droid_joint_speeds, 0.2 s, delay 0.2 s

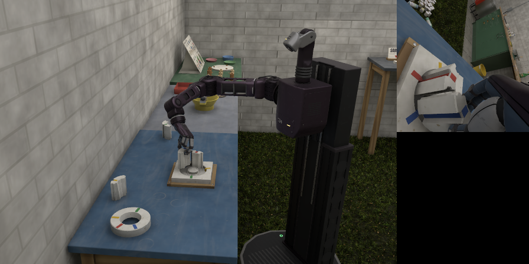R joints 88 46 -95 80 128 -64 -104, 540 -130 105, 35 17 -92, -49 87 -2, 22, tips 13 26 105, 19 60 106, 4 61 105, -8 34 55, -18 33 50. Torso joints 624. Base. Camera 1091 1232 807, -38 -84 -39, -91 41 0

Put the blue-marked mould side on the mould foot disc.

[-0.05, 0.02, -0.01, 0.05, -0.03, 0.06, 0.00, 0.91, 0.000, 0.000, 0.000, 0.000, 0.000, 0.000, 0.000, 0.000, 0.000, 0.000, 0.000, 0.000, 0.000, 0.000, 0.000, 0.000, 0.000, 0.000, 0.00]
